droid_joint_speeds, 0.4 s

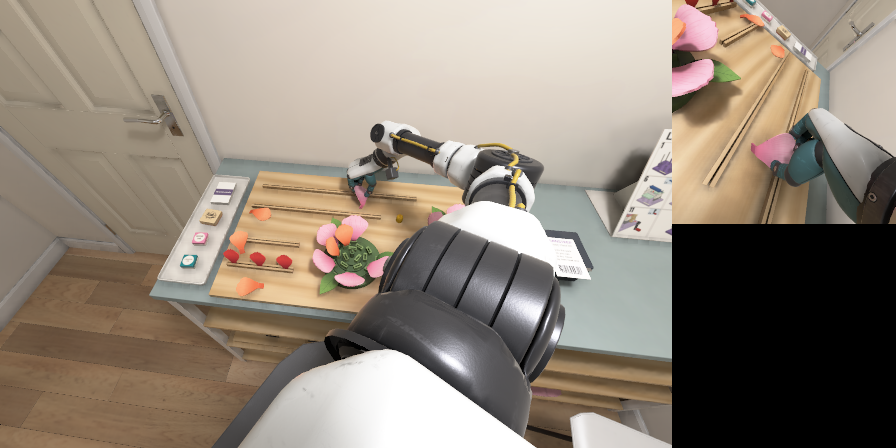R joints -9 68 72 102 -52 -59, 346 -599 43, -3 -1 -100, 89 45 -3, 8, tips 15 24 124, 17 50 124, 6 44 68, -10 41 60, -22 40 55. Torso joints 446. Base. Head -53 53. Camera 35 -66 691, 36 -48 -80, -80 -60 0

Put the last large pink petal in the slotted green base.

[-0.08, 0.09, 0.06, 0.09, 0.05, 0.03, 1.00, 0.000, 0.018, -0.002, 0.004, -0.022, -0.006, 0.000, 0.002, -0.007, -0.001, 0.001, -0.002, 0.000, 0.001, -0.006, 0.000, 0.000, 0.000, 0.000, 0.00, 0.00]
